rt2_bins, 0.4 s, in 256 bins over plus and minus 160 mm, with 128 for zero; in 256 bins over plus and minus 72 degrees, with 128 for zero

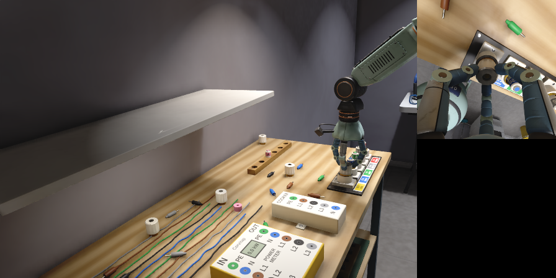R 341 -68 83, 1 0 -100, 0 -100 0, 30, tips 0 -22 146, 20 11 146, -20 11 146. Base. Camera 96 958 514, 59 -75 -30, -80 -59 -9

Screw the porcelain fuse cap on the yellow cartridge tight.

0 128 128 128 128 128 94 228 128 128 128 128 128 128 128 128 128 128 128 128
